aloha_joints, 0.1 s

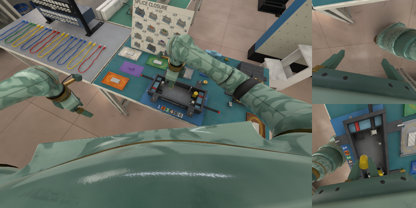R joints 49 26 -56 107 107 -140 56, 416 -123 154, 0 0 -100, 87 -50 0, 23. L joints 48 73 -65 127 98 -97 32, 331 326 145, 0 -1 -100, -76 -65 0, 110. Torso joints 401. Base. Camera 105 -6 614, 40 -4 -92, -10 -99 0
[0.842, 1.282, -1.139, 2.209, 1.714, -1.702, 0.558, 1.00, 0.862, 0.456, -0.972, 1.861, 1.868, -2.436, 0.969, 0.21, 0.401, 0.000, 0.000, 0.000]

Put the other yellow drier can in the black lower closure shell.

[0.843, 1.284, -1.138, 2.212, 1.717, -1.702, 0.559, 1.00, 0.879, 0.317, -0.981, 1.711, 1.765, -2.402, 0.913, 0.00, 0.400, 0.000, 0.000, 0.000]
